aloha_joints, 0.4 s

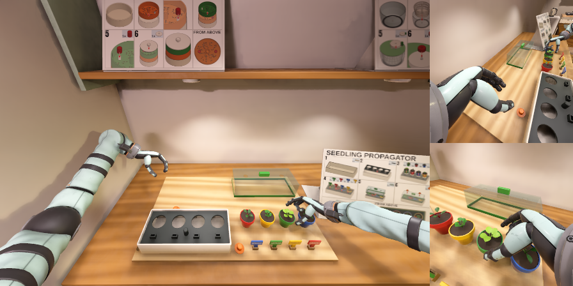R joints 37 85 -59 105 117 -18 20, 465 -302 82, -1 62 -78, 100 2 0, 44, tips 13 1 105, 13 78 106, 5 36 62. L joints 59 37 -10 54 127 -119 30, 566 225 200, -48 -45 -76, -76 64 11, 32, tips 12 -17 104, 18 -61 105, 4 -62 105. Torso joints 303. Base. Camera 121 0 597, 86 0 -50, 0 -100 0
[1.035, 0.654, -0.172, 0.946, 2.212, -2.071, 0.521, 0.40, 0.012, -0.017, 0.104, 0.018, -0.061, 0.105, 0.004, -0.062, 0.105, 0.648, 1.491, -1.029, 1.834, 2.043, -0.308, 0.349, 0.54, 0.013, 0.001, 0.105, 0.013, 0.078, 0.106, 0.005, 0.036, 0.062, 0.303, 0.000, 0.000, 0.000]

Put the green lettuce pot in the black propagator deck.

[1.033, 0.655, -0.172, 0.949, 2.213, -2.071, 0.523, 0.40, 0.012, -0.017, 0.104, 0.018, -0.061, 0.105, 0.004, -0.062, 0.105, 0.737, 1.464, -1.180, 1.853, 1.805, -0.208, 0.539, 0.59, 0.013, -0.002, 0.104, 0.013, 0.080, 0.105, 0.005, 0.036, 0.063, 0.303, 0.000, 0.000, 0.000]
